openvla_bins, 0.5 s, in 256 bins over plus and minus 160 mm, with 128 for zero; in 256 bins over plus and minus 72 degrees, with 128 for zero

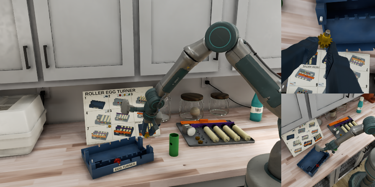R 21 204 1157, -17 72 67, -98 -7 -17, 20. Base. Camera 648, -2 -96 -26

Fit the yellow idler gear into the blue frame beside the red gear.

66 173 95 135 102 123 0 128 128 128
